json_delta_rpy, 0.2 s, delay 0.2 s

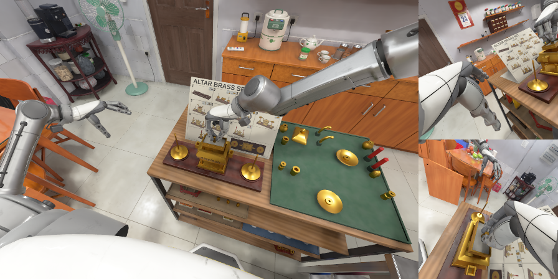R 507 124 191, -13 3 -99, 19 98 0, 1, tips 17 40 134, 26 58 135, 6 56 134, -11 47 60. L 467 524 177, 25 -38 -89, -88 30 -37, 104, tips 9 10 133, 25 -112 135, 6 -113 135, -11 -113 131. Base. Camera 128 27 656, 60 19 -78, 30 -95 0

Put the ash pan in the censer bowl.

{"right": {"position": {"x": -0.5, "y": -0.1, "z": -0.3}, "grip": 0.00}}
